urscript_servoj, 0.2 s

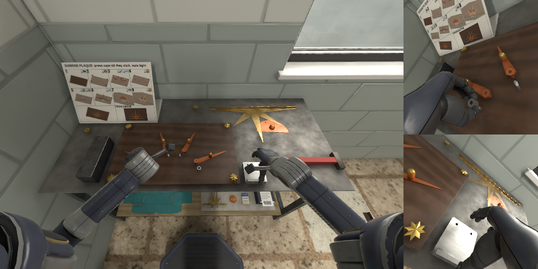R joints 93 44 -117 117 15 -63 42, 406 -230 59, 0 0 -100, 100 -2 0, 96, tips 15 -12 123, 24 105 124, 7 106 125, -10 40 67, -21 39 60. L joints 74 32 -109 113 -8 -93 77, 417 228 63, 3 3 -100, -79 -62 -4, 9, tips 16 -36 123, 23 -61 125, 6 -60 124, -10 -43 56, -22 -42 51. Torso joints 626. Base. Head 0 53. Camera 107 0 680, 60 0 -80, 0 -100 0
servoj([1.6152, 0.7696, -2.0461, 2.0443, 0.2571, -1.1028, 0.7284]) # right
rq_move(0) # right
set_thumb([0.015, -0.012, 0.123]) # right
set_index([0.024, 0.105, 0.124]) # right
set_middle([0.007, 0.106, 0.125]) # right
set_ring([-0.010, 0.040, 0.067]) # right
set_little([-0.021, 0.039, 0.060]) # right
servoj([1.2912, 0.5626, -1.9017, 1.9738, -0.1447, -1.6195, 1.3515]) # left
rq_move(231) # left
set_thumb([0.016, -0.036, 0.123]) # left
set_index([0.023, -0.061, 0.125]) # left
set_middle([0.006, -0.060, 0.124]) # left
set_ring([-0.010, -0.043, 0.056]) # left
set_little([-0.022, -0.042, 0.051]) # left
set_torso([0.626])
set_base([0.000, 0.000, 0.0000])
set_head([0.0007, 0.9204])

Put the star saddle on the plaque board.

servoj([1.6137, 0.7685, -2.0459, 2.0463, 0.2558, -1.1058, 0.7292]) # right
set_thumb([0.015, -0.013, 0.123]) # right
set_middle([0.007, 0.107, 0.125]) # right
set_ring([-0.010, 0.041, 0.066]) # right
servoj([1.2989, 0.5663, -1.9057, 1.9740, -0.1416, -1.6146, 1.3506]) # left
rq_move(255) # left
set_thumb([0.015, -0.047, 0.120]) # left
set_index([0.022, -0.054, 0.123]) # left
set_middle([0.006, -0.054, 0.122]) # left
set_ring([-0.011, -0.043, 0.056]) # left
set_little([-0.021, -0.041, 0.051]) # left
set_base([0.000, 0.000, -0.0001])
